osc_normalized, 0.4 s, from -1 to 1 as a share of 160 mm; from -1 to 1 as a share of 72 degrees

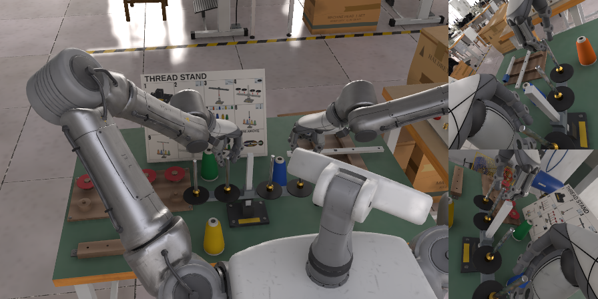R 550 -118 225, -1 0 -100, 61 80 -1, 18, tips 16 33 135, 26 67 136, 7 68 135, -11 43 72. L 556 98 227, 1 2 -100, -57 82 1, 17, tips 16 -34 134, 25 -68 135, 7 -67 135, -11 -44 71. Base. Camera -358 210 1028, 76 -9 -64, -12 -99 -1

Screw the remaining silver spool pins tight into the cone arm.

[0.014, 0.005, 0.000, 0.001, -0.002, 0.351, 0.66, 0.000, 0.000, 0.000, 0.000, 0.000, 0.000, 0.000, 0.000, 0.000, 0.000, 0.000, 0.000, -0.015, 0.000, -0.008, -0.005, -0.004, 0.354, 0.67, 0.000, 0.000, 0.000, 0.000, 0.000, 0.000, 0.000, 0.000, 0.000, 0.000, 0.000, 0.000, 0.000, 0.000, 0.000]
